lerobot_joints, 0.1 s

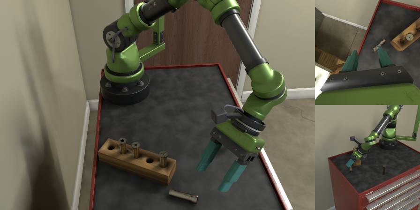R joints -10 47 -32 78 -34 72 -102, 475 -205 109, -14 -56 -82, -97 24 0, 57. Camera 662 -618 651, -50 60 -62, 77 64 0
{"j1.pos": -10.5, "j2.pos": 47.2, "j3.pos": -32.2, "j4.pos": 78.1, "j5.pos": -33.9, "j6.pos": 71.7, "j7.pos": -101.5, "grip.pos": 61}

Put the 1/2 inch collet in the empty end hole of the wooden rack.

{"j1.pos": -9.3, "j2.pos": 50.7, "j3.pos": -33.6, "j4.pos": 73.3, "j5.pos": -33.8, "j6.pos": 80.0, "j7.pos": -99.8, "grip.pos": 56}
